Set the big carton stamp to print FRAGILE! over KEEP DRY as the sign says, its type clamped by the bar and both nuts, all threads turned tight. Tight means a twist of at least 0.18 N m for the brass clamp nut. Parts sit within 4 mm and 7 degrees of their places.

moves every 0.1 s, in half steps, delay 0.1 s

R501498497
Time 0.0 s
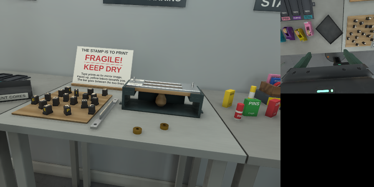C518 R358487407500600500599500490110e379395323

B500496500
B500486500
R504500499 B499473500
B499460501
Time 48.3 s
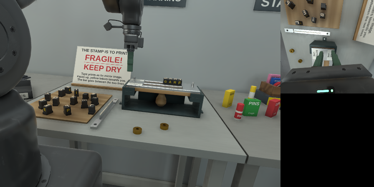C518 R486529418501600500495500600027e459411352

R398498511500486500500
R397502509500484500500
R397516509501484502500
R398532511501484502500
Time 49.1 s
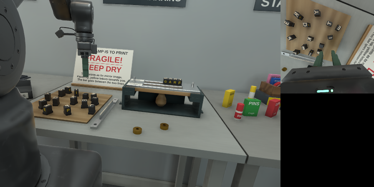C518 R444538422501600500474500597027e437415358

R461544503
R481522500500498500500
hold
hold
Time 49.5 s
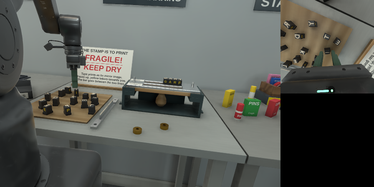C518 R432550424500600499468501595027e431421364

R502498499
hold
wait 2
R504498499
hold
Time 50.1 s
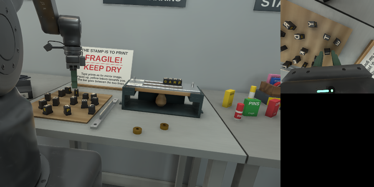C518 R432551424500600500468501595027e431422364

hold
R501498497
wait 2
R501506497501498502500
R501516497
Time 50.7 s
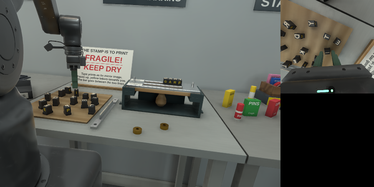C518 R432551424500600500468500595027e431421364

R501522497
R501524497
R501522497
R500516500
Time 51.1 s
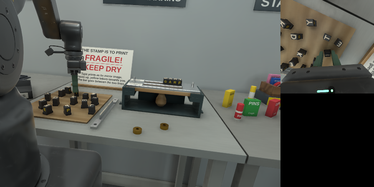C518 R433556424500600500467500595027e431424366

R499508498
R501502497
hold
R502498499500500500484
hold
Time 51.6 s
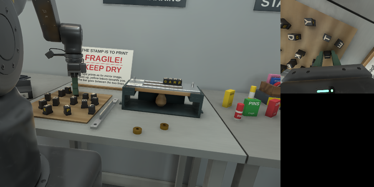C518 R433557424500600500467500595027e430425367

hold
hold
hold
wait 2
R499498498502500499504
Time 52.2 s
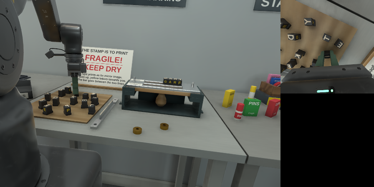C518 R433557424500600500467500595018e430425367

hold
R501498497500500500500
hold
hold
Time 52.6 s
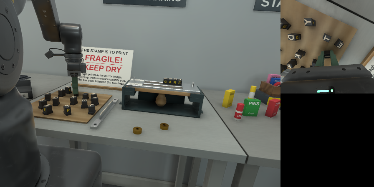C518 R433557424500600500467500595018e430425367

hold
R499492498
R499482498
R501464497
R506446498
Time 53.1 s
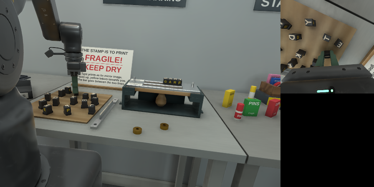C518 R432556424500600500467500595018e430424366

R516436497500502500500
R532434495500506500500
R561434491500510500500
R587434488500514500500
